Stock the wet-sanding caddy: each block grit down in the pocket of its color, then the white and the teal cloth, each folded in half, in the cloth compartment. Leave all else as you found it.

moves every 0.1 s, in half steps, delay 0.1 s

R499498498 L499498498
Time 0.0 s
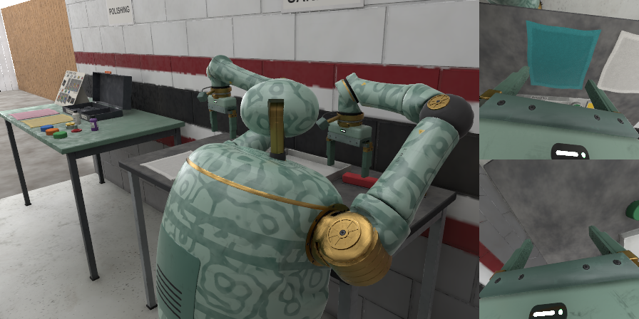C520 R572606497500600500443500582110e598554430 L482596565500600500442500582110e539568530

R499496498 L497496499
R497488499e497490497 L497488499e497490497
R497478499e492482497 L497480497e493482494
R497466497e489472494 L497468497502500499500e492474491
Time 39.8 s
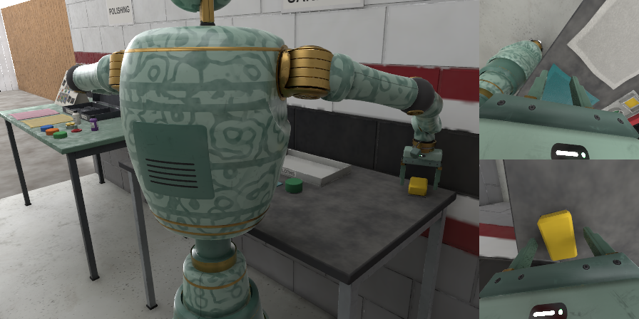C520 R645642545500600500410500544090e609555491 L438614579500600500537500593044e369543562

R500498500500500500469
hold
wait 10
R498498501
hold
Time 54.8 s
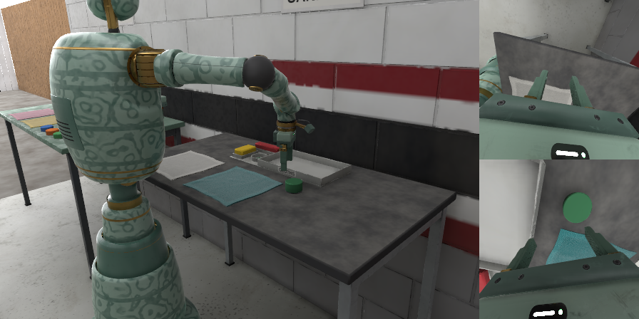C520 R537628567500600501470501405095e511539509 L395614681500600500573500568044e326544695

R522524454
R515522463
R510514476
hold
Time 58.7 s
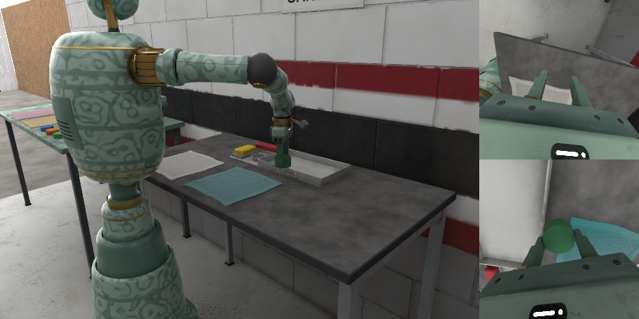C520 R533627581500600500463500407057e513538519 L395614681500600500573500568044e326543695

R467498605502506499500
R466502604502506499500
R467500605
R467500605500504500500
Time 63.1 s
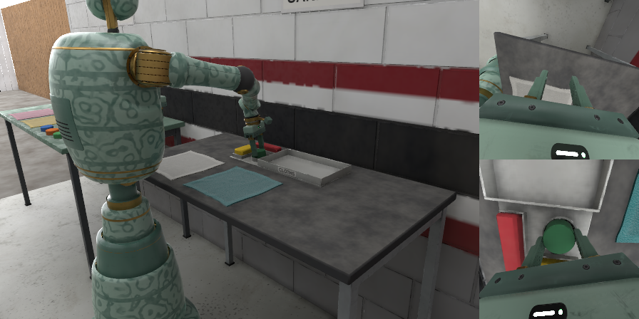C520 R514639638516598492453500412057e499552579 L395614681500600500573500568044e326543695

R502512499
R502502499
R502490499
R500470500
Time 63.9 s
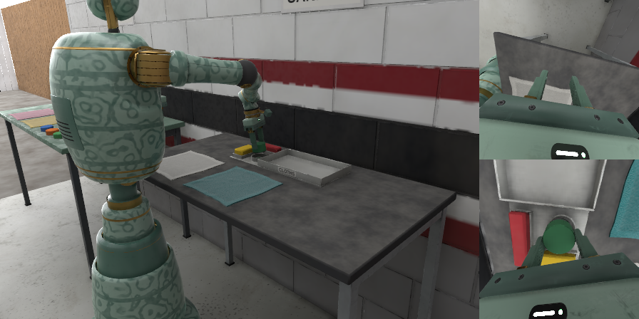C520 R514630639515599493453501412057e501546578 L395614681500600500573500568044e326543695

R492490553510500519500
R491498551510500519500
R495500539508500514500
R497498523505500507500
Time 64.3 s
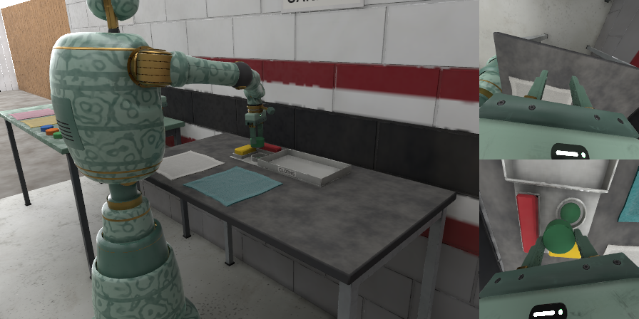C520 R513628648502600498453500412057e497548583 L395614681500600500573500568044e326543695

hold
hold
hold
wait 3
R502502488497500493500
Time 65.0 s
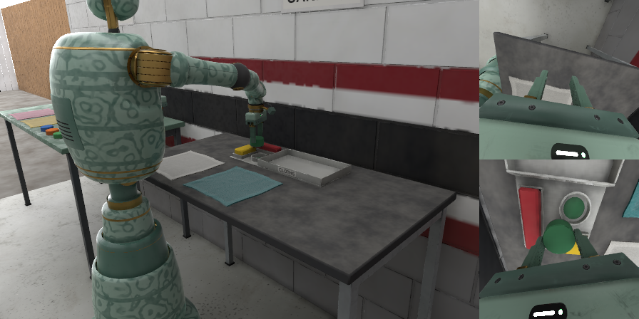C520 R513628650500600500453500412057e495549585 L395614681500600500573500568044e326543695

R503504477492500486500
R505506465487500475500
R506508458483500470500
R505510455481500467500
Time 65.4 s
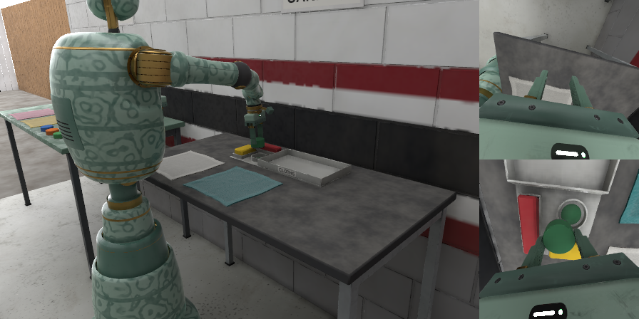C520 R514629646510599495453500412057e496547583 L395614681500600500573500568044e326543695

R504510457482500468500
R501516471488500477500
R498524486492500486500
R495528493
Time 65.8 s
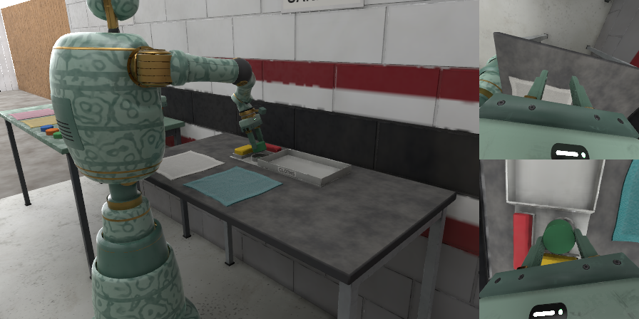C520 R514632639531594484454500411057e496545584 L395614681500600500573500568044e326543695

R496524500
R496518500501500502500
R496514502505500507500
R502518499510500518500
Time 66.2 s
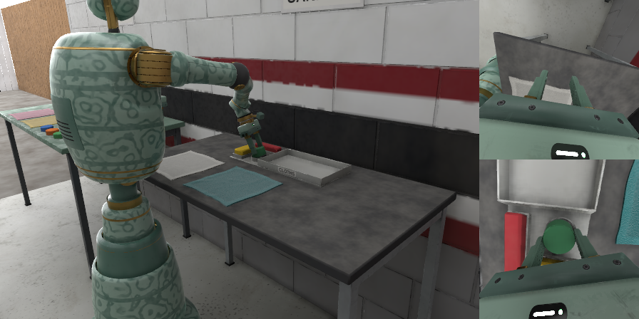C520 R514637638532593482453500412057e494549586 L395614681500600500573500568044e326543695

R506522498515500526500
R504520498510500519500
R502518499
R502516499501500502500
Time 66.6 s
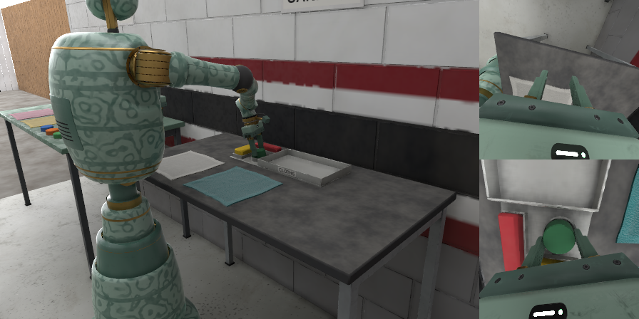C520 R514639638520598490453500412057e498551580 L395614680500600500573500568044e326543695

hold
hold
R500504500
R500490500
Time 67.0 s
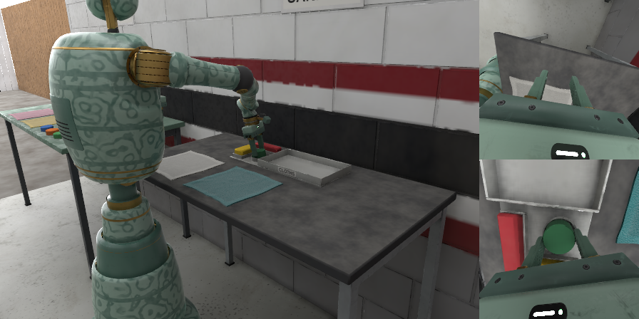C520 R514639638519598490453500412057e498551580 L395614681500600500573500568044e326544695

R500470500e508472499
R500452500
R499448507501500502500
R497456519503500507500
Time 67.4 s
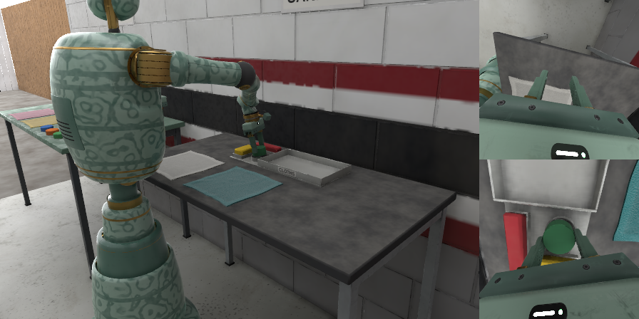C520 R514634638519598490453500412057e500547579 L395614681500600500573500568044e326543695

R495474539509500516500
R492490553512500523500
R491500551512500523500
R493498540510500518500
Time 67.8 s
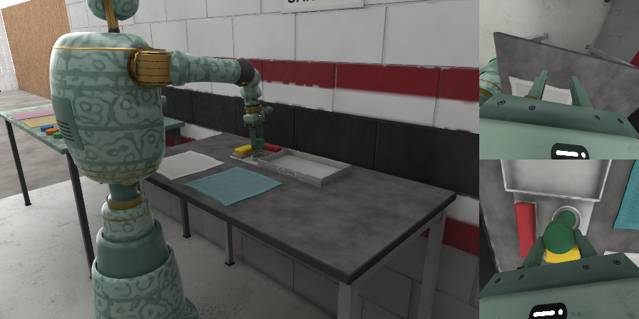C520 R513629645508600495453500412057e498546582 L395614681500600500573500568044e326543695

R497498523507500510500
hold
hold
hold
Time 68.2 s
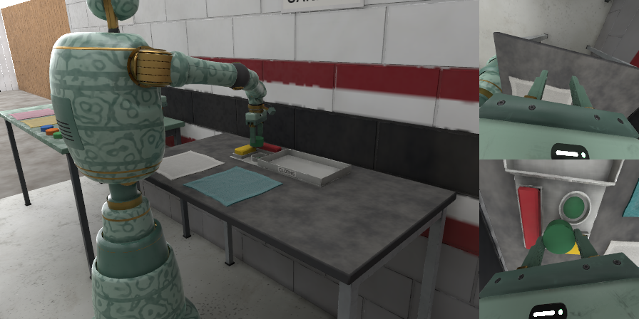C520 R513629651500600500453500412057e494549585 L395614681500600500573500568044e326543695

hold
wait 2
R500500489497500493500
R501504478494500485500
R505506465488500477500
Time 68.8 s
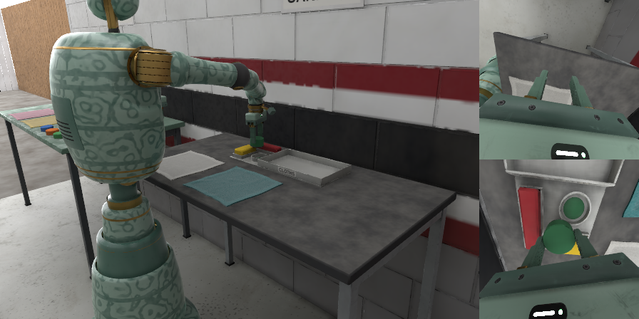C520 R513629650502600499453500412057e495548585 L395614681500600500573500568044e326543695

R508506457486500471500
R506506454483500470500
R505508456484500472500
R500516470489500479500
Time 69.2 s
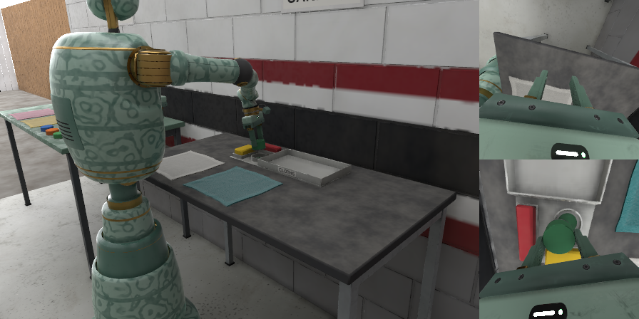C520 R514630642520597490453501412057e497545583 L395614681500600500573500568044e326543695

R496524486492500486500
R496528495
R497524499
R496518502503500503500
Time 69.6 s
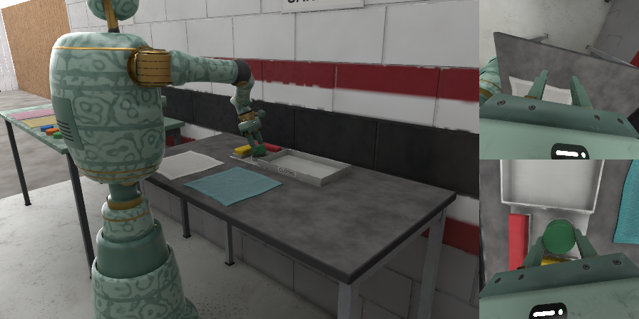C520 R514635638531594484453500412057e495546585 L395614681500600500573500568044e326543695

R496514502505500507500
R502516499510500518500
R505522496514500527500
R506518498510500519500
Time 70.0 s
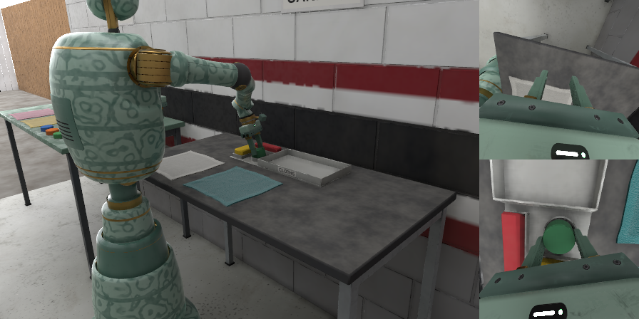C520 R514638638525596487453500412057e496549583 L395614681500600500573500568044e326543695

hold
R500512500
hold
R500512500502498499516
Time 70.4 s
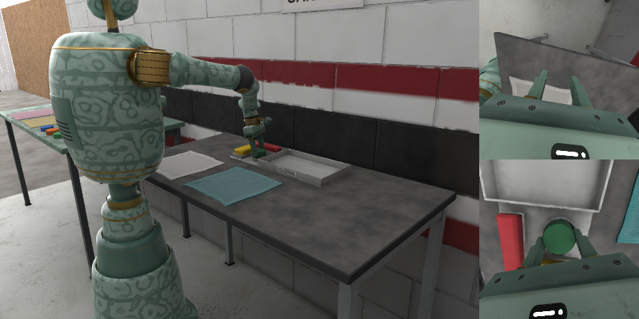C520 R514639637516598491453500412057e498551580 L395614681500600500573500568044e326543695

hold
R500512500500500500500
R500500500
R499494498
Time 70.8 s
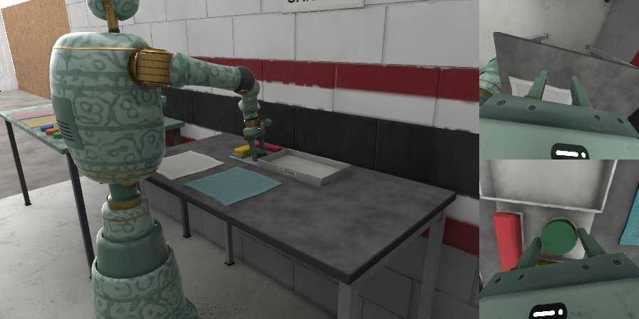C520 R514641638516598492453500412073e498552580 L396614681500600500573500568044e326543695

R499480498
R499464498 L501500497
R493444499 L506506489
R482434493500502500471 L513512479500502500500
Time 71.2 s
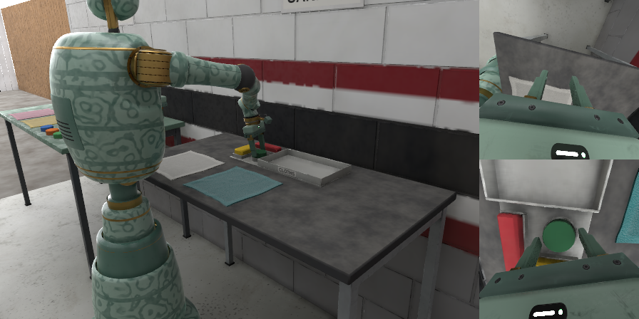C520 R514638637517598492453501412073e500549579 L396614681500600500573500568044e326543695

R450448480502508504500 L521520467
R419472467505518507500 L528526460500502500500
R400490460506522508500 L531528454500504500500
R394500456507522510500 L531528454
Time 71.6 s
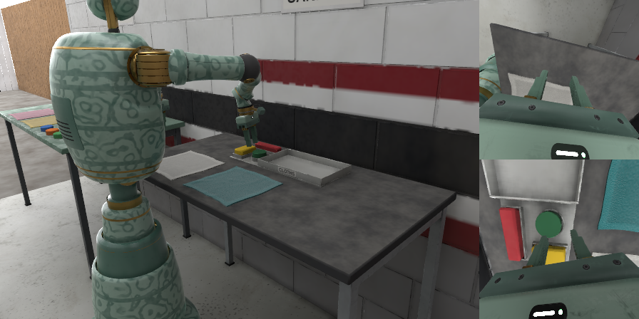C520 R505627634514599493448501415044e504541574 L400618675500600500574500567044e332547697

R392504457507522510500 L531528454500504500500
R391504459505522511500 L529526455
R391504459504520509500 L528524458500502500500
R393502458506520508500e500516496 L527524460500502500500
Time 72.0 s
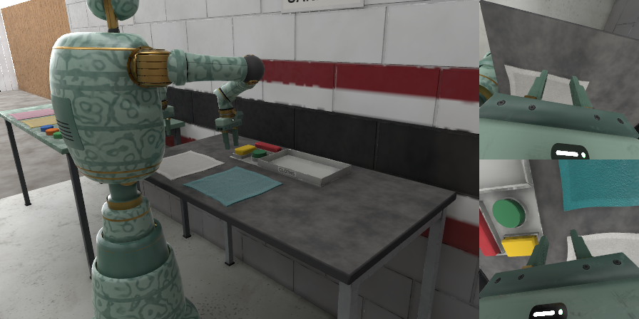C520 R483628626507600496435502424044e507543569 L406624666500600500576500566044e343553698

R395506458506520508500e497522499 L524522464
R401508462504520509500e493526505 L522518469
R414514467503512507500 L518518471
R427516470 L519518472
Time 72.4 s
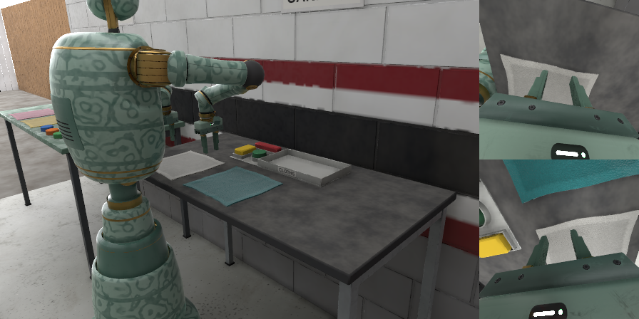C520 R462628617502600499425501434044e506547569 L411629658500600500576500565044e352558697

R445518478 L516514476
R461514484 L512510482
R478508490e493520503 L506506489
hold
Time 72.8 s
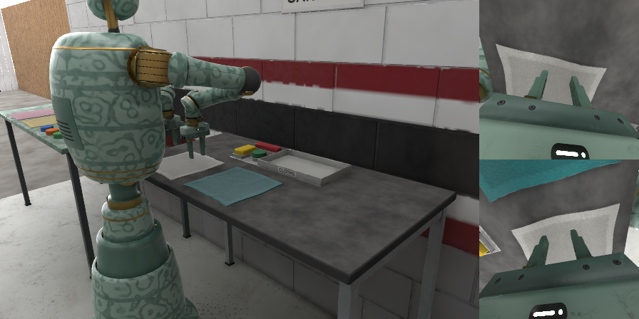C520 R450632613500600500424500435044e503552572 L414632653500600500576500565044e358562696

hold
hold
hold
R500518500 L497518499
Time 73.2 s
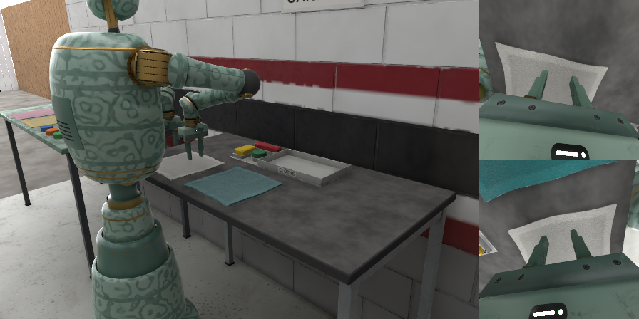C520 R449632612500600500424500435044e503553571 L415632653500600500576500565044e358562696

R500540500 L496540495e500514496
R497560499 L492560492
R497566499 L492566492
R499552498 L493552494
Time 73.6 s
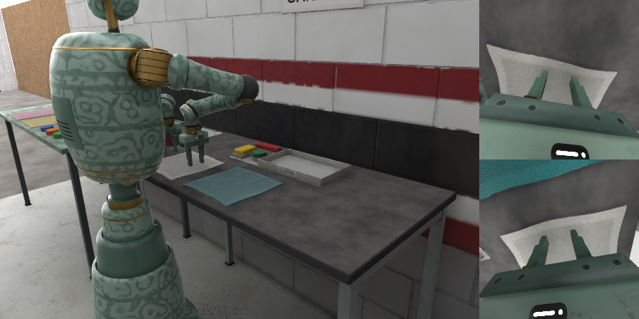C520 R449641612500600500424500435044e502558571 L414641652500600500576500565044e358565695

R500530500 L498530496
R500516500 L499516498
R501518502 L500520500
hold
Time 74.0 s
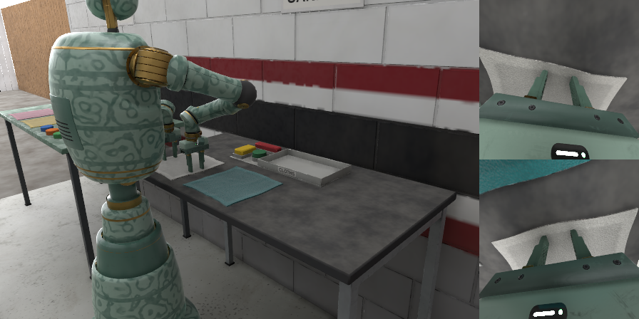C520 R449646612500600500424500435044e500562571 L413646651500600500576500565044e358569693

R501518502
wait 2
R501512502500500500490 L499512498499498498490
R500506500500500500490 L499506498499498498490
R500504500500500500490 L500504500500500500490
